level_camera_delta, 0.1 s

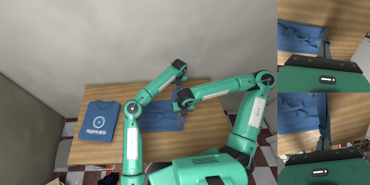R 204 802 347, 8 100 0, 100 -8 2, 4. L 206 803 554, 8 100 0, 100 -8 1, 3. Base. Camera 1049, -7 84 54, 100 8 0

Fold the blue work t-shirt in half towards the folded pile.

R491500499500500500498 L491500501500500500498 B500500500
